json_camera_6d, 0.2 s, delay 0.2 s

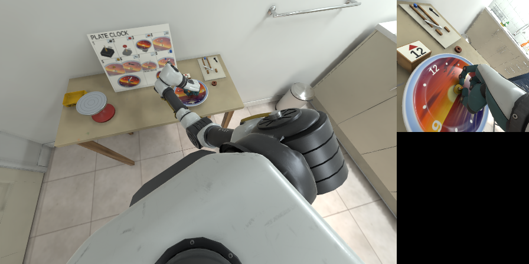R -34 -222 788, 1 43 90, 93 -35 16, 0, tips 13 40 102, 27 56 107, 6 45 63, -10 43 56, -22 42 51. Base. Head -35 65. Camera 1505, 0 -42 -91
{"arm": {"position": [-0.034, -0.222, 0.788], "rotation": [-0.379, -0.836, 0.396, 0.925, -0.345, 0.156], "gripper": 0.000, "thumb": [0.013, 0.040, 0.102], "index": [0.027, 0.056, 0.107], "middle": [0.006, 0.045, 0.063], "ring": [-0.010, 0.043, 0.056], "little": [-0.022, 0.042, 0.051]}, "base": [0.000, 0.000, 0.000], "head": [-0.610, 1.133]}

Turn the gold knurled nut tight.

{"arm": {"position": [-0.043, -0.226, 0.789], "rotation": [-0.009, -0.905, 0.425, 1.000, -0.007, 0.005], "gripper": 0.000, "thumb": [0.019, 0.049, 0.100], "index": [0.021, 0.043, 0.100], "middle": [0.006, 0.045, 0.063], "ring": [-0.010, 0.043, 0.056], "little": [-0.021, 0.042, 0.051]}, "base": [0.000, 0.000, 0.001], "head": [-0.607, 1.131]}
